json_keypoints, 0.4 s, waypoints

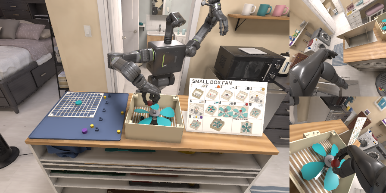R 517 -374 158, 0 0 -100, 10 99 0, 23, tips 14 27 124, 24 66 126, 6 64 125, -10 43 56, -22 42 51. L 262 239 442, 0 0 -100, -100 0 0, 96, tips 15 12 123, 21 -106 124, 4 -106 125, -13 -107 122, -28 -104 102. Base. Camera 1130 -682 640, -76 34 -55, 39 92 3
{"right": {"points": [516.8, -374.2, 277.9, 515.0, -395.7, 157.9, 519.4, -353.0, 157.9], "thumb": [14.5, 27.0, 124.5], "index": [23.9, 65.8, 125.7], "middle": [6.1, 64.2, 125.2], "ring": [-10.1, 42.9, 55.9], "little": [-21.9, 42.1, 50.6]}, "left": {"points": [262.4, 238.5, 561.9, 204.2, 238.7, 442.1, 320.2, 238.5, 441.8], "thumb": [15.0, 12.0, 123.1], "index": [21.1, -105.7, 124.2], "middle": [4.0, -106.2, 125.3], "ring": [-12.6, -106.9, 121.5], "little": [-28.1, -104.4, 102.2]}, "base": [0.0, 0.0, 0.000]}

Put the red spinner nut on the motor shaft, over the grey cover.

{"right": {"points": [518.0, -343.3, 250.9, 521.6, -356.4, 130.9, 514.4, -328.8, 131.0], "thumb": [15.5, 36.1, 122.5], "index": [22.9, 59.8, 123.7], "middle": [6.0, 60.9, 123.9], "ring": [-10.3, 43.2, 55.9], "little": [-21.2, 41.3, 51.3]}, "left": {"points": [261.6, 238.1, 562.2, 203.5, 238.1, 442.2, 319.5, 238.0, 442.2]}, "base": [0.2, 0.4, 0.000]}
